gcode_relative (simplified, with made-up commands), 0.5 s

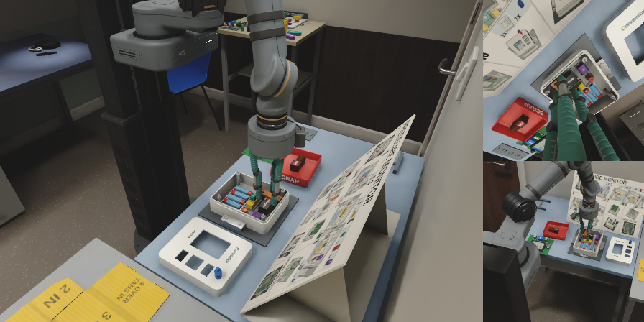R 535 -190 48, 1 0 -100, 0 -100 0, 32. Base. Camera 796 -723 588, -43 68 -60, 85 53 -1

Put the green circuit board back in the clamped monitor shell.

G91 G1 X-13.5 Y26.2 Z35.4 A0.2 B0.2 C9.6 S75.5
